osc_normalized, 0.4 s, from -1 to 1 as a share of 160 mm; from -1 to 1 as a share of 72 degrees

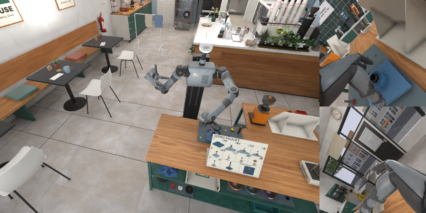R 418 -365 515, 42 91 1, 90 -42 -10, 96, tips 17 -13 122, 29 106 123, 6 107 125, -18 107 121. L 598 147 80, -2 4 -100, -21 -98 -4, 70, tips 17 12 122, 29 -105 124, 6 -43 75, -13 -40 67. Base. Camera 1649 -282 1315, -74 -8 -67, -11 99 0

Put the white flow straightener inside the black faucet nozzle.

[0.000, 0.000, 0.000, 0.000, 0.000, 0.000, -1.00, 0.000, 0.000, 0.000, 0.000, 0.000, 0.000, 0.000, 0.000, 0.000, 0.000, 0.000, 0.000, -0.009, -0.056, 0.136, -0.011, -0.056, 0.054, 0.11, 0.000, -0.127, 0.009, -0.008, 0.112, 0.007, 0.000, 0.000, 0.000, 0.000, 0.000, 0.000, 0.000, 0.000, 0.000]
